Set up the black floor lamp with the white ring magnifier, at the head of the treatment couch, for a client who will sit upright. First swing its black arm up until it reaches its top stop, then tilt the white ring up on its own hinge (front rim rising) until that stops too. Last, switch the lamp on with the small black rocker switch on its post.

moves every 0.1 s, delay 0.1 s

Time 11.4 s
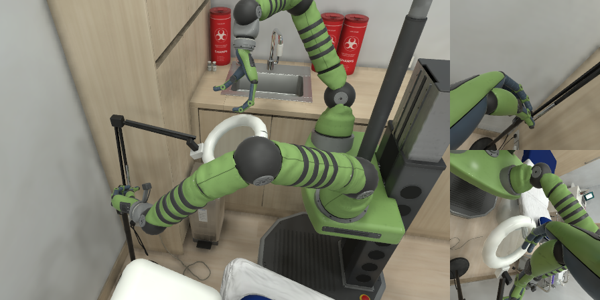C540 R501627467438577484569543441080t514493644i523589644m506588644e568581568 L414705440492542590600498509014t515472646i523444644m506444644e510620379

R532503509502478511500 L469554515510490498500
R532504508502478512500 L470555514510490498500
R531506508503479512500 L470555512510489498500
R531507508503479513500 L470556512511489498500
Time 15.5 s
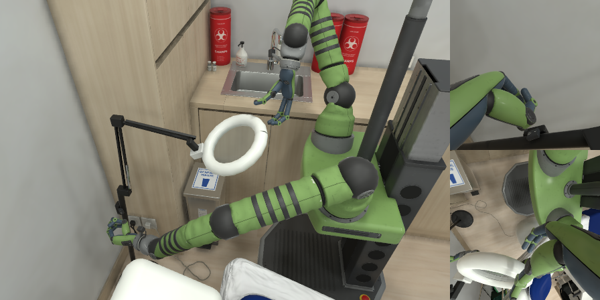C540 R529640467436548440557582504080t514493644i523589644m506588644e583584585 L385764457454504589587480546000t529444595i515449648m507466586e498694399

Lt495505498i500505498m500500497
R498502497 Lt497503497i500505498
R492506491 Li501505498
R484512483 Li501505498
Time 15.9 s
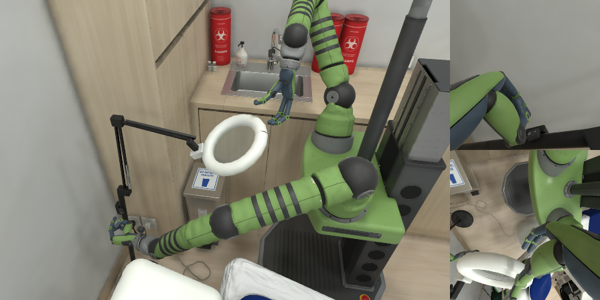C540 R528641467436548440557582504080t514493644i523589644m506588644e582584584 L385764457454504589587480546000t522452592i515455645m507466581e498694399

R478517477
R473510477500500499500
R472495482500500495500
R471475490499500490500
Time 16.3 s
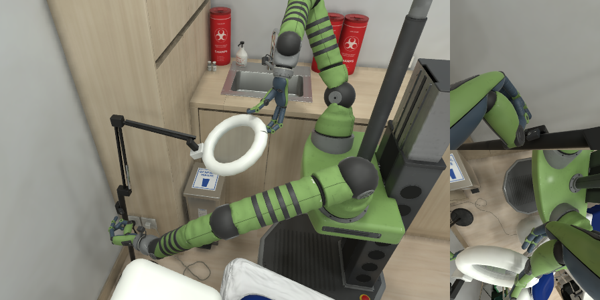C540 R521645460436549440558581504080t514493644i523589644m506588644e573583576 L385764457454504589587479546000t522452591i516458644m507466581e498694399

R470460498498500485500
R465450503496500483500
R458446506495500482500i499495499m500488499
R453449507495500482500i499493499m500486499
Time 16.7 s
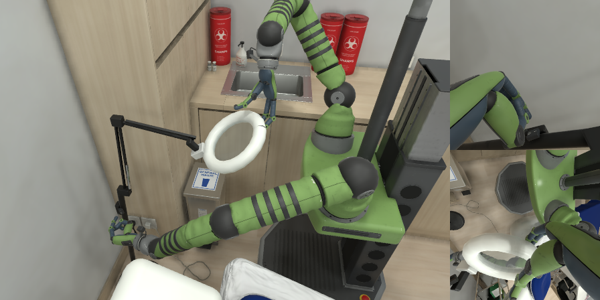C540 R511634459445558439571570503088t514493644i524593644m506598644e561590574 L385764457454504589587480546000t522452591i516458644m507466581e498694399

R450455509496500482500i499492499m500485499
R452463509497501484500i500492500m499485499
R457472509497501487500i500492500m499486498
R465479508497501490500i500492500m499487498
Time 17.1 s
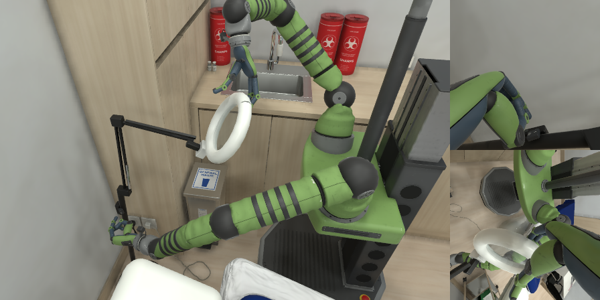C540 R496621461458565437584555501083t514493644i523591643m506591644e548596567 L385764457454504589587479546000t522452591i516458644m507466581e498694399

R471485507498500492500m500488498
R478489506499500494500m500490498
R486493504499500496500i500494500
hold
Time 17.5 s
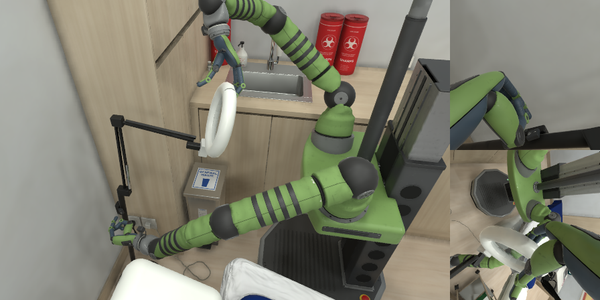C540 R488617462465568435589546500081t514493644i523590643m506588644e542599561 L385764457454504589587479546000t522452591i516458644m507466581e498694399

R496496504499501500500i500492501
Ri500491501
Ri500490501
Rt501496499i500493500m500494498 L501499502
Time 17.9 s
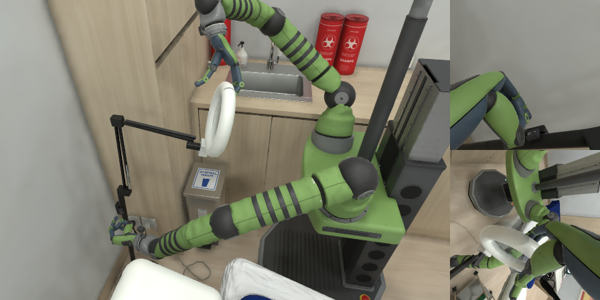C540 R488617462465568435589546499082t514493644i523592644m506589644e542600561 L385764457454504589587480546000t522452591i516458644m507466581e498694399

R499498502t500493502i500500501m500500499 L501501507
R501499500500500500500t501492501i501507501m499508499 L501502513
R502500500t501486498i501513501m499514499 L502502518
Rt500484495i500516500m499517499 L503500518
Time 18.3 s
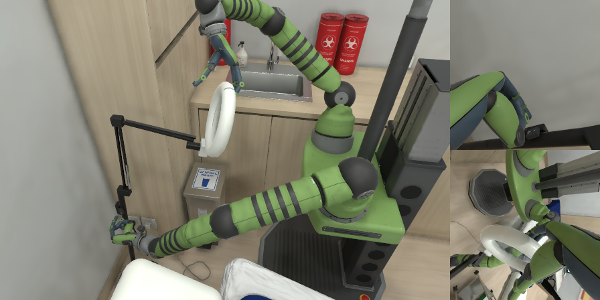C540 R487617462464567435589546499095t515486645i523598644m506594643e542599561 L385765459454504589587479545000t522452591i516458644m507466581e498695402

Rt500488496i500513499m500514500 L504498516
Ri499505499m501507501 L504498514
L503498511
L503498510
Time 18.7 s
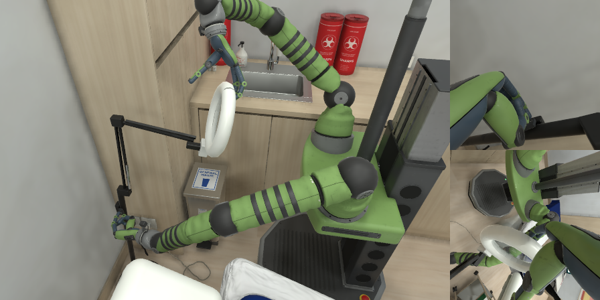C540 R487617462465568435589546499118t515473641i523611644m506611643e542599561 L386765465454504589587480546000t522452591i516458644m507466581e498695403

L502498507
L502499507
L502499506500500500500
R501499501
